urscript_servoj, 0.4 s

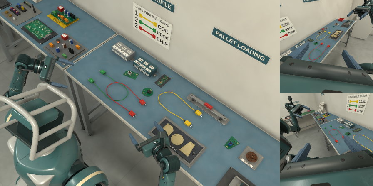R joints 29 53 6 123 -63 74 -27, 381 -183 1125, 25 93 -29, 97 -25 3, 110. L joints 5 55 53 139 -67 83 -21, 314 271 1150, 64 -69 -33, -77 -56 -31, 110. Torso joints 337. Base. Camera -49 -582 2168, 43 43 -80, 73 -69 2
servoj([0.5148, 0.9322, 0.0988, 2.1547, -1.0933, 1.2911, -0.4668]) # right
rq_move(0) # right
servoj([0.0828, 0.9581, 0.9277, 2.4231, -1.1750, 1.4457, -0.3606]) # left
rq_move(0) # left
set_torso([0.337])
set_base([0.000, 0.000, 0.0000])

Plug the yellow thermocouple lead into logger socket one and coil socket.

servoj([0.5163, 0.9325, 0.0981, 2.1542, -1.0931, 1.2912, -0.4664]) # right
servoj([0.1864, 0.9220, 0.7991, 2.3656, -1.1599, 1.4469, -0.2238]) # left
